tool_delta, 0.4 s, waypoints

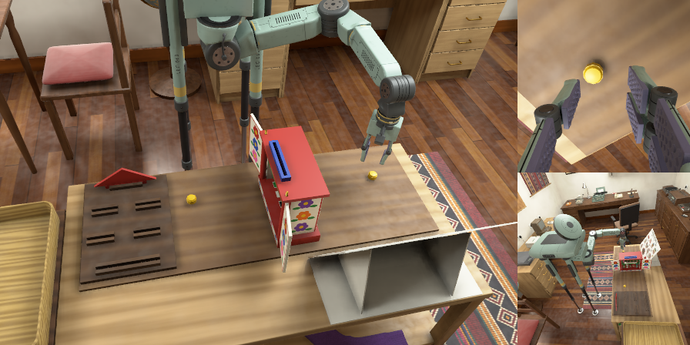R 389 926 935, 0 100 0, -92 -1 39, 44. Base. Camera 1782, 3 74 68, 100 -5 0

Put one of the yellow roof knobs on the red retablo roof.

R485486544501500477500 B500500500
